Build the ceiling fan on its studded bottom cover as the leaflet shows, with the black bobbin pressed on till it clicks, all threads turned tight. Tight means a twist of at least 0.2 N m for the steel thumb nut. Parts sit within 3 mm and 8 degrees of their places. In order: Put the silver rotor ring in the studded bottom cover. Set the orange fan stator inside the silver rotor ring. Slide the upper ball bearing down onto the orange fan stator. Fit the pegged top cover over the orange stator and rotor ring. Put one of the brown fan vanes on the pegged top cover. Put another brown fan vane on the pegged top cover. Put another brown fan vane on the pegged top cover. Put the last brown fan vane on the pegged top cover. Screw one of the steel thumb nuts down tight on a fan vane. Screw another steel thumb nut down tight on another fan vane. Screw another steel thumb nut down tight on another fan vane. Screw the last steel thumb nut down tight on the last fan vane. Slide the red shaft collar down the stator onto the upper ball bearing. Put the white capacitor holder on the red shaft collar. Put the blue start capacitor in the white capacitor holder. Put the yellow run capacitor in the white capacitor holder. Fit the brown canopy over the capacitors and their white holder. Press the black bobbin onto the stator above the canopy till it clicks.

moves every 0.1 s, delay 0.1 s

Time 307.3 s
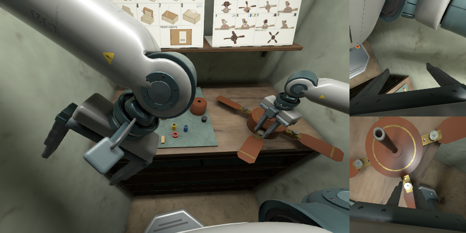C547 R602630338500600500532500405038e659563275 L450574276430570489429432517128e423489304

R499498498500501500500
R499497498
R499489499
R498479499
R490464500500497500500
R479454500500493500507
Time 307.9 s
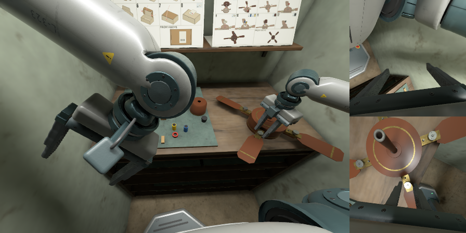C547 R601627338500600500531500405038e659562275 L449574276430570489429432517128e423489304

R459456500500488500500
R441464502500484500500
R427477503500481500500e456541576
R420487503500480500500e452523577
R418495503500480499500e452501573
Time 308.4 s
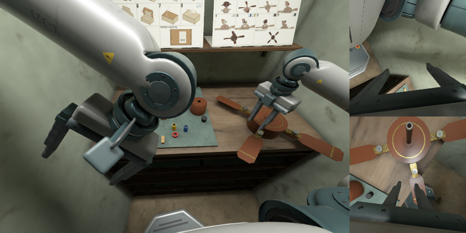C547 R589614339500600501542501409045e650575292 L449574277430570489429432517128e423489304

R417499502500480500500e450487568
R417502502500480500500e449477564
R417504502500479500500e448470560
R417507502500479501500e443468556
R417509502500480501500e440471552
